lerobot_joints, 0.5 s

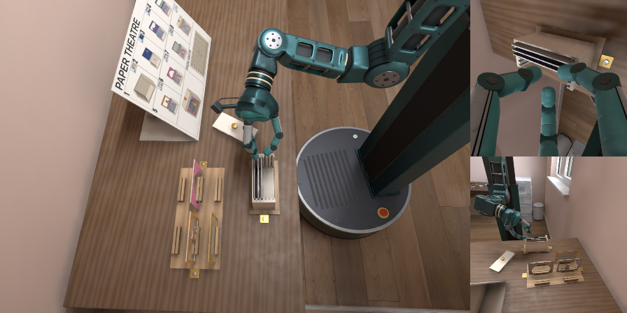R joints 15 2 105 70 -84 128, 437 97 136, 8 58 -81, -59 -63 -51, 22, tips 0 -18 153, 18 11 153, -16 9 152. Torso joints 727. Base. Camera 475 396 788, 3 -41 -91, -98 15 -10
{"j1.pos": 15.3, "j2.pos": 2.1, "j3.pos": 105.2, "j4.pos": 70.1, "j5.pos": -84.1, "j6.pos": 127.8, "grip.pos": 15, "thumb_x.pos": 0.0, "thumb_y.pos": -18.5, "thumb_z.pos": 152.6, "index_x.pos": 18.4, "index_y.pos": 10.6, "index_z.pos": 153.3, "middle_x.pos": -16.3, "middle_y.pos": 9.4, "middle_z.pos": 152.3, "t1.pos": 727.3, "forward.pos": 0.0, "left.pos": 0.0, "turn_left.pos": 0.0}

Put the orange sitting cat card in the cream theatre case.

{"j1.pos": 4.9, "j2.pos": 14.5, "j3.pos": 90.1, "j4.pos": 67.9, "j5.pos": -72.8, "j6.pos": 129.4, "grip.pos": 14, "thumb_x.pos": 0.0, "thumb_y.pos": -18.5, "thumb_z.pos": 152.6, "index_x.pos": 15.8, "index_y.pos": 9.3, "index_z.pos": 152.1, "middle_x.pos": -15.9, "middle_y.pos": 9.6, "middle_z.pos": 152.1, "t1.pos": 727.3, "forward.pos": 0.0, "left.pos": 0.0, "turn_left.pos": 0.0}
